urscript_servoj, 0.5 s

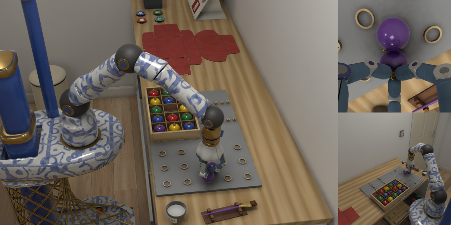R joints 26 39 -7 83 5 58 30, 519 -270 60, 0 0 -100, 44 -90 0, 7, tips 0 -14 132, 8 5 132, -10 5 132. Torso joints 499. Base. Camera 254 -1313 1191, 9 77 -63, 99 -12 0
servoj([0.4519, 0.6740, -0.1239, 1.4536, 0.0948, 1.0191, 0.5174])
rq_move(243)
set_thumb([0.000, -0.014, 0.132])
set_index([0.008, 0.005, 0.132])
set_middle([-0.010, 0.005, 0.132])
set_torso([0.499])
set_base([0.000, 0.000, 0.0000])

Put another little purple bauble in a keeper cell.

servoj([0.3932, 0.5486, -0.1315, 1.4958, 0.0789, 1.1046, 0.5749])
rq_move(255)
set_thumb([0.000, -0.009, 0.130])
set_index([0.004, 0.002, 0.129])
set_middle([-0.004, 0.002, 0.129])
